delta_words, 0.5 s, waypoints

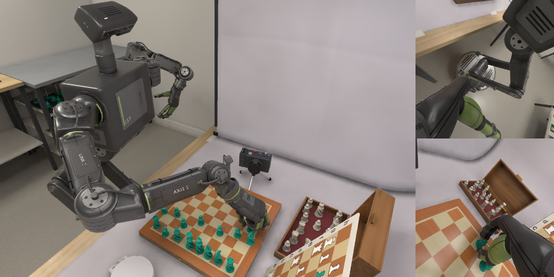R 122 654 527, 1 100 0, 98 -1 -22, 25, tips 15 27 124, 23 67 125, 7 67 125, -10 41 65, -21 39 60. L -266 598 1235, -87 48 10, -24 -60 76, 96, tips 15 12 123, 21 -106 124, 4 -106 125, -13 -107 122, -28 -104 102. Base. Camera 1453, -1 55 84, 100 1 0

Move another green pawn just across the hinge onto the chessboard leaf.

R left 59 up 52 near 8 ccw 5t499500499i501501500r500500500l500500500 L right 0 tipaway 0 B500500500
